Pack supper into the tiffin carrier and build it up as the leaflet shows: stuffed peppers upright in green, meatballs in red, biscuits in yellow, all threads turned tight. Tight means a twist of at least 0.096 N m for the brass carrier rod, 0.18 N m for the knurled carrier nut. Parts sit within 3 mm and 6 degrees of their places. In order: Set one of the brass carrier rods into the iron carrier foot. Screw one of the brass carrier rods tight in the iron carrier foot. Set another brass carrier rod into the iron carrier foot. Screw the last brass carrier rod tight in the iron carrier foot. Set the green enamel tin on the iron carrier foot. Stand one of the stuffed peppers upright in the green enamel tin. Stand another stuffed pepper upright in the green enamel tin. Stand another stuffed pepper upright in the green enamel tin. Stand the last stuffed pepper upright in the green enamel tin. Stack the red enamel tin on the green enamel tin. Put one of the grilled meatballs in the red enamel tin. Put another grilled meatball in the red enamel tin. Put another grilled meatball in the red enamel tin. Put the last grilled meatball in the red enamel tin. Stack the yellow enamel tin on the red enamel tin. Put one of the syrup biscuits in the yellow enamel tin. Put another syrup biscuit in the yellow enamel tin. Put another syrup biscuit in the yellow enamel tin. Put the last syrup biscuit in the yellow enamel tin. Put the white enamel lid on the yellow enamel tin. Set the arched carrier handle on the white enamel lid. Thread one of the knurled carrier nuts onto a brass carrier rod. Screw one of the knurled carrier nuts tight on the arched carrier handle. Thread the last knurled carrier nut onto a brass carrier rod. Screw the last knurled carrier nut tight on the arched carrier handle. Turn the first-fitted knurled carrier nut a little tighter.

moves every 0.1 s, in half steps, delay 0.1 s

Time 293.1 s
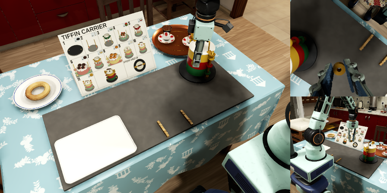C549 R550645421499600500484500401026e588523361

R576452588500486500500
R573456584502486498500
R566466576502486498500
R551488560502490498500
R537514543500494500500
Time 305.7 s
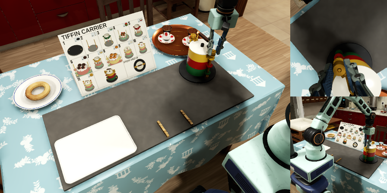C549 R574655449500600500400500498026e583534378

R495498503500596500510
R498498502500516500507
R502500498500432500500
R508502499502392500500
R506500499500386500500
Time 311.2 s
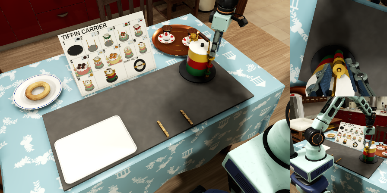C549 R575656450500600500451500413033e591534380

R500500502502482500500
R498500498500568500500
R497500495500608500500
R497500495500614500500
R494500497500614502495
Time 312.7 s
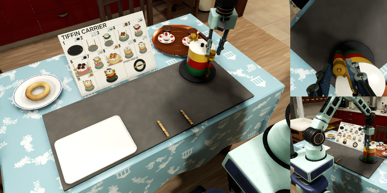C549 R575656450500600500400500491033e582534378

R504500503500386500500
R505500505502384500500
R503500505500386500500
R502500502500386498500
R501500504500400498488
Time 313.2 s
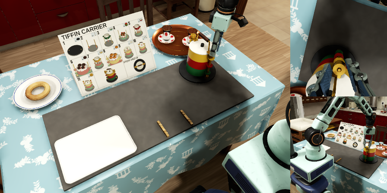C549 R575656450500600500461500408033e592534380

R502500502500482500500
R500500498500570502500
R497500495500608500500
R497500495500616500500e458498487
R494500497500614500500
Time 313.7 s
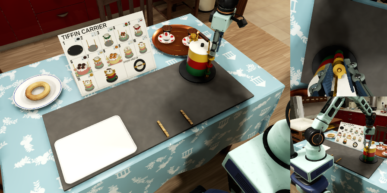C549 R575656450500600500437500422026e591534380

R494500497500614500500
R494500499500614502500
R494500499500614502500
R494500501500614500500
R496500501500596500510
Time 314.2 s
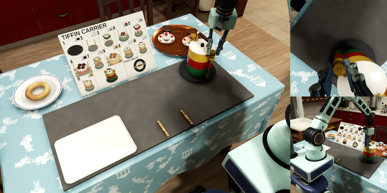C549 R574656450500600500402500520026e581534378

R498500500500518500507
R502500498500432500500
R506500499500394500500
R506500501500384500500
R506500503500386500500
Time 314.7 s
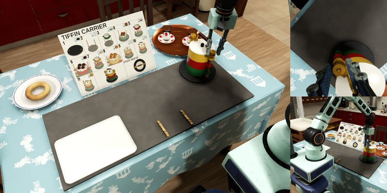C549 R574656449500600500400500492033e582534378

R506500503500384500500
R506500503500386500500
R504500503502388500500
R501500504502386498500
R501500504500392498500
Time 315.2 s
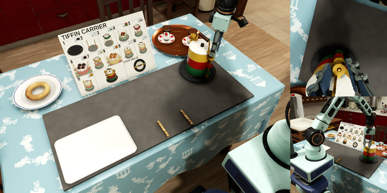C549 R576656450499600500461500408033e591534380

R500500502500432500500
hold
R500500500500498500500
hold
R500500500500508500487
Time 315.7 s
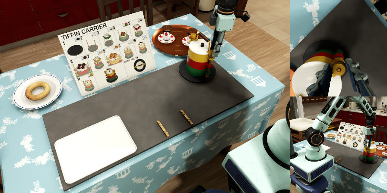C549 R576656451500600500501500400033e595534381

R500500498500548500500
R498500498500592500500
R497500495500610500500
R497500495500614500500
R496500497500616502500
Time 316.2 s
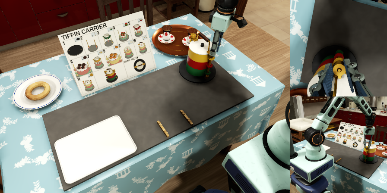C549 R575656450500600500438500422026e590534380

R494500497500614502500
R494500499500614500500
R494500501500614500500
R494500501500614502500
R496500501500598502510
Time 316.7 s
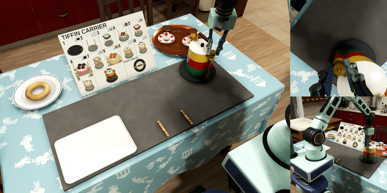C549 R574656450500600500402500520025e581534378

R498500502500516500507
R502500498500432500500
R508500499500394500500
R508500499500386500500
R504500501500384500500
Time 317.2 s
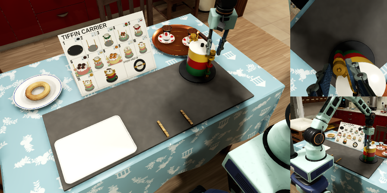C549 R574656450500600500400500503033e582534378

R504500503500386500500
R503500505500388500500
R503500505500386500500
R503500505500384500500
R501500504500394500483
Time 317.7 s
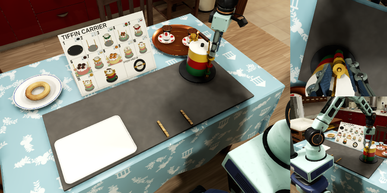C549 R575656450500600500462500407033e591534380

R500500502500436500500
hold
R500500500
R500500500500506500500
R500500500500536500500
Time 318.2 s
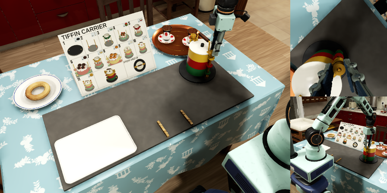C549 R576656451500600499501499400026e596535382

R500500498500566500500
R498500498500578500500
R498500498500582500500
R498500498500582500500
R498500498500578500500
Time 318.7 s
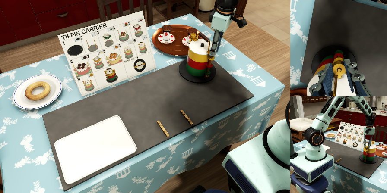C549 R575656450500600500441500420026e591534380

R498500498500560500500
R498500500500538500500
R498500500500528500500
R498500500500528500500
R498500500500528500500
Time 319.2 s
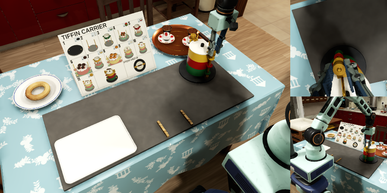C549 R575656450500600500412500453026e587534379

R498500500500528500500
R498500500500528500500
R498500500500528500500
R498500500500528500500
R500500500500500500500
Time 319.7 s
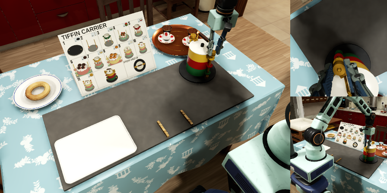C549 R575656450500600500402500478026e585534379

hold
hold
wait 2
R500500500500502500500
R498500500500514500500
R498500500500530500500
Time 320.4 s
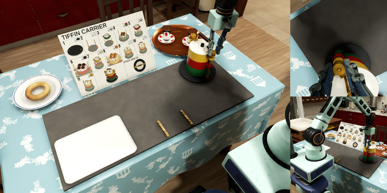C549 R575656450500600500403500476025e585534379

R496500499500546500500
R496498499500554500500
R496498499500548500500
R496498499500540500500
R496498499500522500500
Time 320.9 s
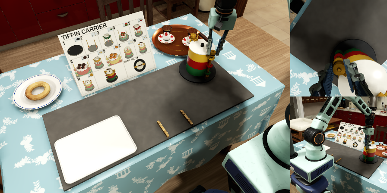C549 R574656450500600500402500517025e581534378

hold
hold
R498498500500502502510
hold
hold
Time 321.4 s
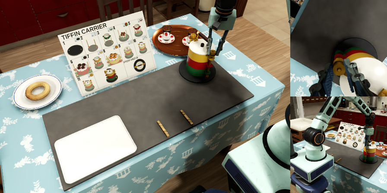C549 R574656450500600500403500524028e580535378

hold
R500498500
R500478500
R500454502500496500500
R494438509500482500500
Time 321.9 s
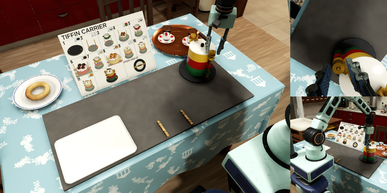C549 R574652450500600500403500524036e581534377

R488436522500464498503
R479450537500444498500
R472468546500428500500
R468482553500418500500
R468488555500414500500
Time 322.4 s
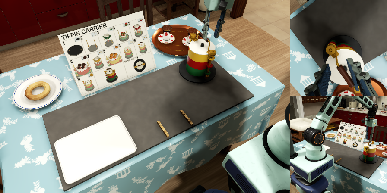C549 R569639459500600500403500475039e583533377

R468490555500414500500
R468490553500416500500
R468494555502414500500
R468500553502414500500
R471516550500422500500
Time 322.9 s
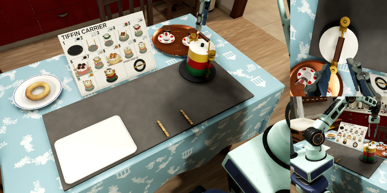C549 R560636474500600500453500412039e584545390

R472536544502432500500
R480564533502450500500
R488580520502468500500
R494572511502484500500
R497550504
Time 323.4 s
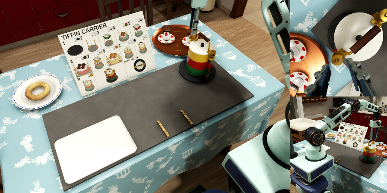C549 R555649483500600499499499400039e582561401

R500526500
hold
hold
hold
R500500500500500500477
R500500500500506500500
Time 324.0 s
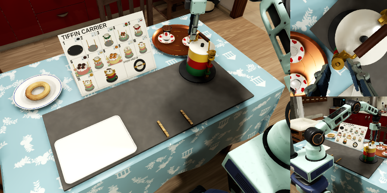C549 R555656483500600500501500400039e582563402

R500500502500534500500
R499500504500566500500
R501500504500578500500
R501500504500580502500
R503500505500582502500
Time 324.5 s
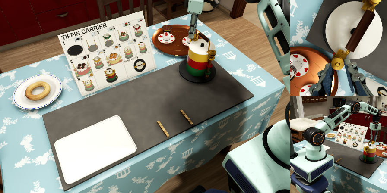C549 R555656484500600500462500408025e580564402

R503500505500582500500
R504500503500584500500
R504500503500582500500
R504500501500582500500
R504500501500582500500
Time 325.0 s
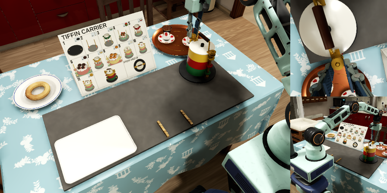C549 R556656485500600500408500462025e577565402

R504500499500582500500
R504500499500582500500
R504500499500582500500
R504500499500576500500
R502500498500548500500
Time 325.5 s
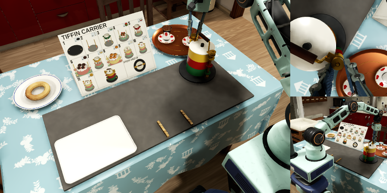C549 R557656485500600500407500537025e574565401

hold
R500500500500504500500
hold
R500500500500502500510
hold
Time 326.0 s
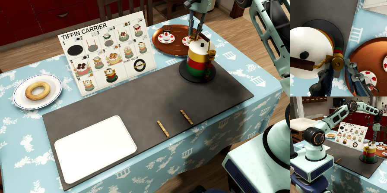C549 R558656485500600500417500556025e574565401

hold
hold
R500496500
R500480500
R500458500
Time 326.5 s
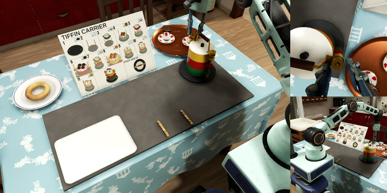C549 R558655485500600500417500556035e574565400

R503432496
R503416492500496500500
R506412475500488500500
R512420455498478500540
R520440430498468500540
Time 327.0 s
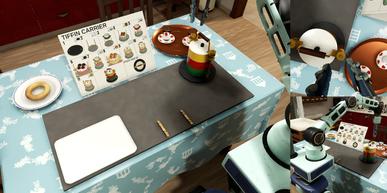C549 R559637482500600500415500553035e575556396

R525458415500462500540
R526466407500458500540
R526470411498458500529
R520478430498466498500
R515486452498476498500
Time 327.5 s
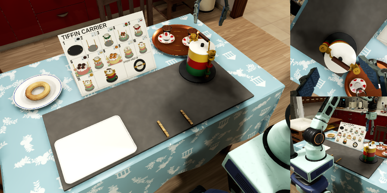C549 R565624458499600501401499516090e581532375

R506492475496488499500
hold
R500502502498500500500
hold
hold
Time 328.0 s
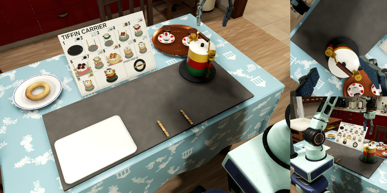C549 R566623453500600500400500508090e583528370

R500500500
hold
hold
hold
hold
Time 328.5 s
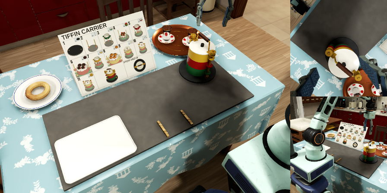C549 R566623453500600500400500508090e583528370

hold
hold
hold
hold
hold
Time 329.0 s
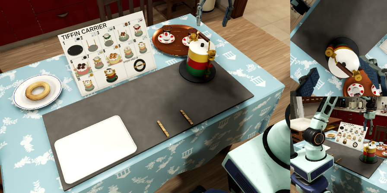C549 R566623453500600500400500508090e583528370

done
